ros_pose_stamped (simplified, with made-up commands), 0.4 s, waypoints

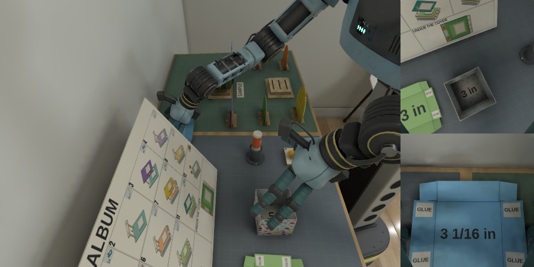R 624 -168 17, 55 -16 -82, -28 -96 0, 112, tips 19 -75 126, 19 76 126, -19 77 125, -19 -77 125. L 439 200 173, 44 -37 -82, -65 -76 0, 112, tips 19 94 113, 19 -93 114, -19 -93 114, -19 93 114. Base. Camera 612 460 600, -10 -70 -71, -97 22 -8
right_pose: {position: {x: 0.6240, y: -0.1682, z: 0.0167}, orientation: {x: 0.944, y: -0.137, z: 0.298, w: 0.043}}
right_gripper: {position: 0.1117}
right_thumb: {thumb_x: 0.0186, thumb_y: -0.0750, thumb_z: 0.1262}
right_index: {index_x: 0.0186, index_y: 0.0759, index_z: 0.1257}
right_middle: {middle_x: -0.0186, middle_y: 0.0772, middle_z: 0.1249}
right_ring: {ring_x: -0.0186, ring_y: -0.0769, ring_z: 0.1249}
left_pose: {position: {x: 0.4388, y: 0.1999, z: 0.1726}, orientation: {x: 0.895, y: -0.330, z: 0.283, w: 0.102}}
left_gripper: {position: 0.1117}
left_thumb: {thumb_x: 0.0186, thumb_y: 0.0945, thumb_z: 0.1128}
left_index: {index_x: 0.0186, index_y: -0.0934, index_z: 0.1136}
left_middle: {middle_x: -0.0186, middle_y: -0.0934, middle_z: 0.1136}
left_ring: {ring_x: -0.0186, ring_y: 0.0933, ring_z: 0.1136}
base: {forward: 0.0000, left: 0.0000, turn_left: 0.000}

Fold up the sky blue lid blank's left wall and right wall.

right_pose: {position: {x: 0.6220, y: -0.1678, z: 0.0172}, orientation: {x: 0.944, y: -0.136, z: 0.296, w: 0.044}}
right_gripper: {position: 0.0952}
right_thumb: {thumb_x: 0.0186, thumb_y: -0.0524, thumb_z: 0.1310}
right_index: {index_x: 0.0186, index_y: 0.0545, index_z: 0.1314}
right_middle: {middle_x: -0.0186, middle_y: 0.0706, middle_z: 0.1289}
right_ring: {ring_x: -0.0186, ring_y: -0.0718, ring_z: 0.1280}
left_pose: {position: {x: 0.4386, y: 0.1994, z: 0.1729}, orientation: {x: 0.895, y: -0.331, z: 0.283, w: 0.102}}
left_thumb: {thumb_x: 0.0186, thumb_y: 0.0943, thumb_z: 0.1130}
left_index: {index_x: 0.0186, index_y: -0.0939, index_z: 0.1132}
left_middle: {middle_x: -0.0186, middle_y: -0.0939, middle_z: 0.1132}
left_ring: {ring_x: -0.0186, ring_y: 0.0938, ring_z: 0.1132}
base: {forward: 0.0002, left: -0.0001, turn_left: 0.000}
